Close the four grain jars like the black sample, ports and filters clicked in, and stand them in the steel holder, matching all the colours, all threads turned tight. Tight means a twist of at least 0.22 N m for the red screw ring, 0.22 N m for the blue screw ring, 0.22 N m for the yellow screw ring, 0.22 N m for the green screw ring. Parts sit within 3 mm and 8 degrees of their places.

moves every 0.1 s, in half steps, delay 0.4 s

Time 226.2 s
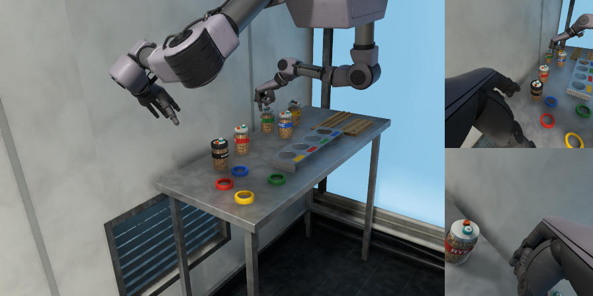C523 R534627658485599504414485550000t521544580i520547625m505543574r489540566l473537559e615579584 L458589532549587508516500401096t515512623i526395624m505394625r484394622l460398603e486531442

R526500525495568491500
R529502525493568493500
R529502525493566493500
R527502526493558496500
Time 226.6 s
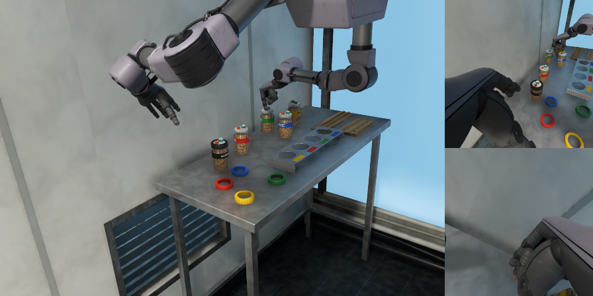C523 R540627663493600505446492584000t521544580i520547625m505543574r489540566l473537559e609579578 L458589532549587508516500401096t515512623i526395624m505394625r484394622l460398603e486531442

R523500522493546496500
R515500513496528496500
R505500506
hold
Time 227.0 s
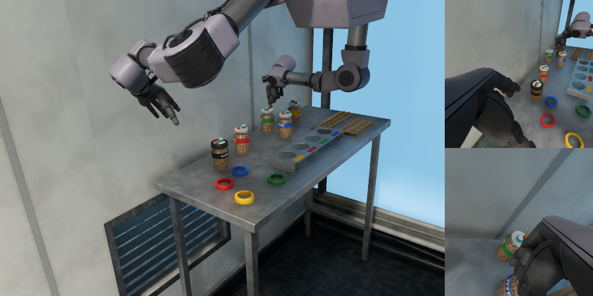C523 R547627668498600502489498599000t521544580i520547625m505543574r489540566l473537559e603579581 L458589532549587508516500401096t515512623i526395624m505394625r484394622l460398603e486531442

R500500500500500500500
R500500500
hold
hold
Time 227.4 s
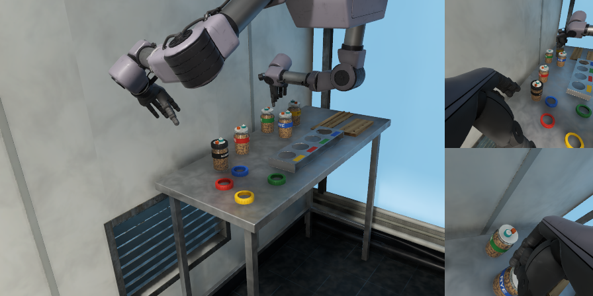C523 R549627670500600500501500600000t521544580i520547625m505543574r489540566l473537559e602579583 L458589532549587508516500401096t515512623i526395624m505394625r484394622l460398603e486531442

B499505500
B497514500
B494526500
B492536500
B490545500
B488553501
B486559501
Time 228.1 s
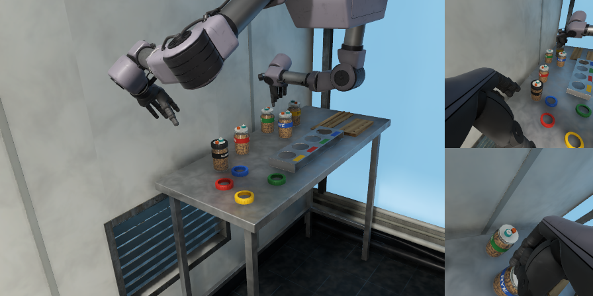C523 R547627667500600500501500600000t521544580i520547625m505543574r489540566l473537559e599579579 L457589529549587508516500401096t515512623i526395624m505394625r484394622l460398603e483531437

B485564501
B485568500
B485569500
B485568500
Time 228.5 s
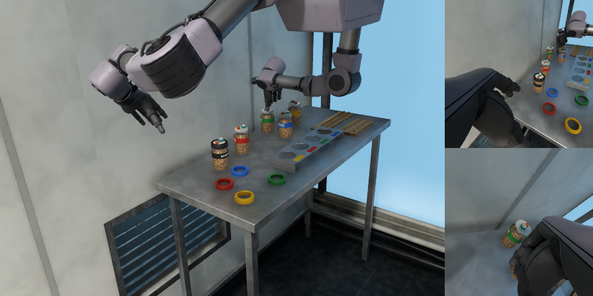C523 R537627649500600500501500600000t521544580i520547625m505543574r489540566l473537559e589579560 L447589511549587508516500401096t515512623i526395624m505394625r484394622l460398603e473531418

B485564501
B486562501
B487556500
B489549500
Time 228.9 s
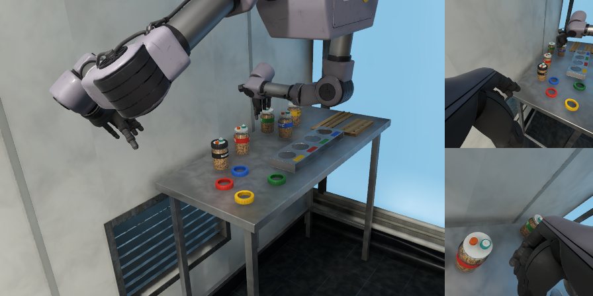C523 R523627623500600500501500600000t521544580i520547625m505543574r489540566l473537559e575579534 L433589485549587508516500401096t515512623i526395624m505394625r484394622l460398603e459531392

B491541500
B493532500
B495522500
B497511500
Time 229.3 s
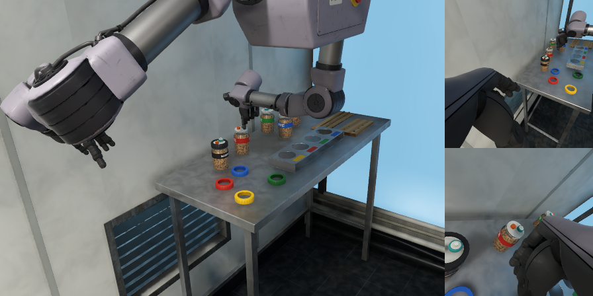C523 R511627601500600500501500600000t521544580i520547625m505543574r489540566l473537559e563579512 L421589462549587508516500401096t515512623i526395624m505394625r484394622l460398603e448531370

hold
hold
hold
hold
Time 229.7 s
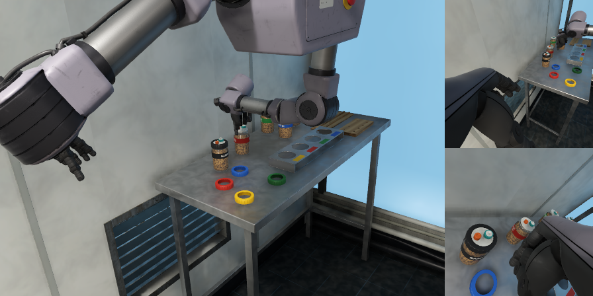C523 R505627589500600500501500600000t521544580i520547625m505543574r489540566l473537559e558579502 L415589451549587508516500401096t515512623i526395624m505394625r484394622l460398603e443531361

hold
hold
Rt500500503i500504501m500500501
Rt499497520i502519504m500501513
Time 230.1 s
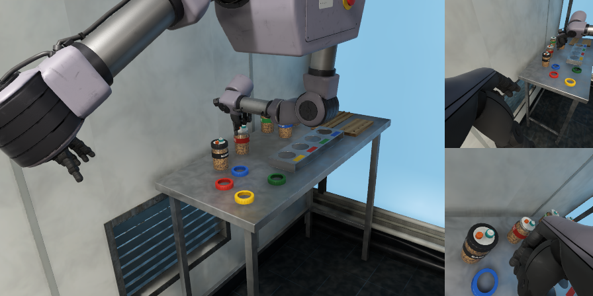C523 R505627590500600500501500600000t521544580i520547625m505543574r489540566l473537559e559579503 L415589451549587508516500401096t515512623i526395624m505394625r484394622l460398603e443531361

Rt497478539i504540504m500514535
Rt495455540i505549500m500545547
Rt496451524m500554536
Rt498464506m500544516
Rt499482497i501510497m500524502
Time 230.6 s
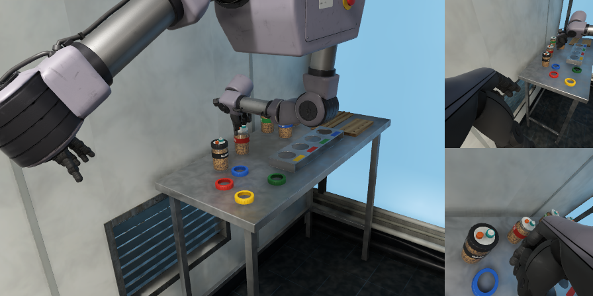C523 R505627589500600500501500600000t520544592i521558627m505543582r489540566l473537559e558579503 L415589451549587508516500401096t515512623i526395624m505394625r484394622l460398603e443531361

Rt499492498m500512500
hold
hold
R500504500t500502501i500499500
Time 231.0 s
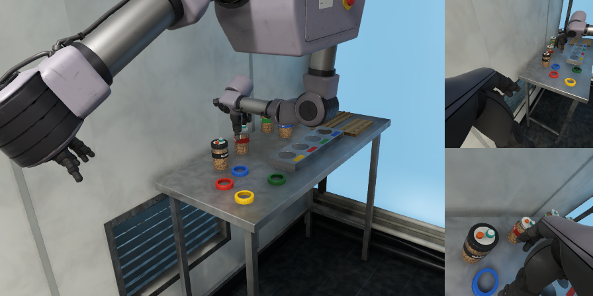C523 R505627589500600500501500600091t516493625i525600626m505597626r489540566l473537559e558579503 L415589451549587508516500401096t515512623i526395624m505394625r484394622l460398603e443531361

R500518500t500506501i500496501m500496499
R500538500t500509502i499493501m500493500
R500566497t500506501i499493500m500490500
R500586497t500504500m500495500
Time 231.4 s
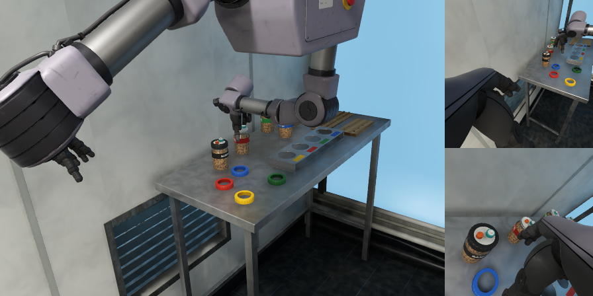C523 R505627589500600500501500600096t515488623i526606624m505606626r489540566l473537559e558579503 L415589451549587508516500401096t515512623i526395624m505394625r484394622l460398603e443531361

R500590497500502500500t500501500m500495500
R500582497i500502499
R500560497t500501499i500500499
R501540499t500501500
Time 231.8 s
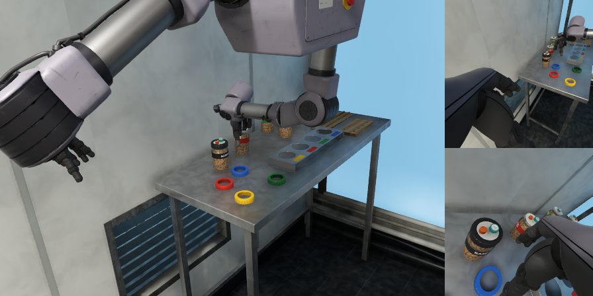C523 R505637589500600500501500600086t515495625i525595627m505597625r489540566l473537559e559579504 L415589451549587508516500401096t515512623i526395624m505394625r484394622l460398603e443531361

R499522501t500506501i500497500m500497500r500501498l500500499
R499508501t500501500i500501500m500500499r500501500l500500501
Ri500501500m500501500
Rt500499499i500501500r500500501l500500501
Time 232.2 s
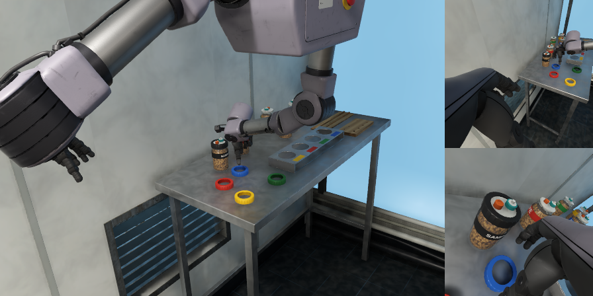C523 R505653589500600500501500600082t515497625i525594625m505594625r489540566l473537559e557579507 L415589451549587508516500401096t515512623i526395624m505394625r484394622l460398603e443531361

hold
hold
R500508500
R500516500
R501522501
